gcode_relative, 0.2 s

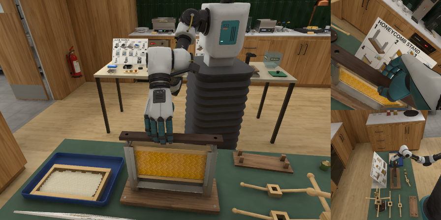R 580 -353 260, 4 9 -100, 99 -16 2, 27, tips 15 24 124, 21 66 125, 4 66 125, -12 65 121, -27 63 110. Base. Camera 1013 -395 599, -86 7 -50, 9 100 -2

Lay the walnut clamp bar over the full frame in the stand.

G91 G1 X0.7 Y-0.2 Z-5.0 A0.0 B0.0 C0.0 S12.2
